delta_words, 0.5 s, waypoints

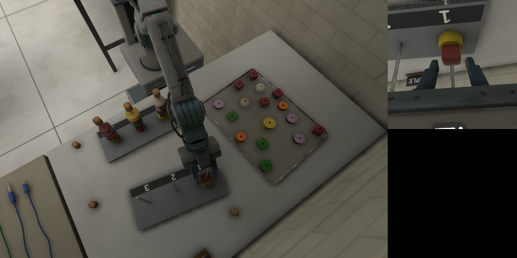R 29 640 120, 22 80 -56, 93 0 37, 48. Base. Camera 712, -1 92 40, 100 1 0

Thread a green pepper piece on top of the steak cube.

R right 7 up 129 away 11 tipaway 0 open 3 B500500500
